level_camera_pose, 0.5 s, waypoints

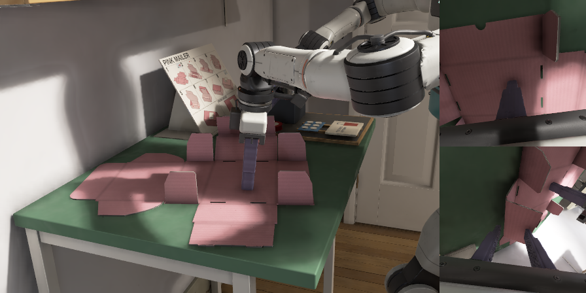R 60 312 1084, -67 60 -43, -10 -65 -76, 54. L 39 384 858, -10 99 11, -9 10 -99, 0. Camera 1200, -2 33 94, 100 5 0
R515578521433560457490435424054 L510596464490599511491510401000

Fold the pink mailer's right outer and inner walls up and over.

R512578508432554451491428431058 L510598465490599511491510401000
